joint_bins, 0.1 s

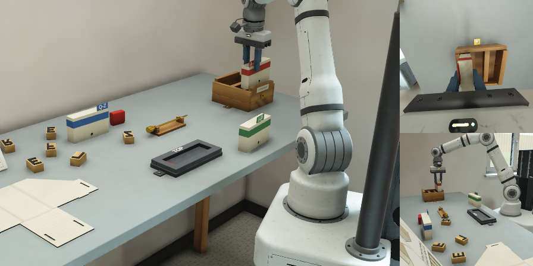R joints 55 22 87 -3 69 56, 370 -459 142, -2 -6 -100, 94 -33 0, 29. Torso joints 324. Camera -70 1293 643, 30 -87 -38, -94 -34 4

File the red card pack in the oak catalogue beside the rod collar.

128 128 130 128 126 128 43 128
